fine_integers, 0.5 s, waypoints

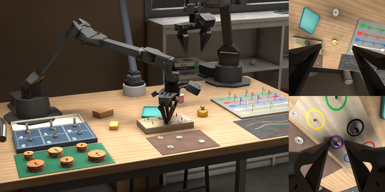R 438 -98 37, -1 0 -100, -70 71 0, 32. L 318 91 245, 2 3 -100, 5 100 3, 66. Camera 1783 -941 611, -84 46 -29, 49 87 -1
43784,-9836,3715,11893,-29024,-39,3200,31773,9145,24455,749,31195,461,6600

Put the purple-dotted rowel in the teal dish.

43870,-9958,3752,11855,-29034,-2,1125,31775,9143,24453,749,31198,463,6600
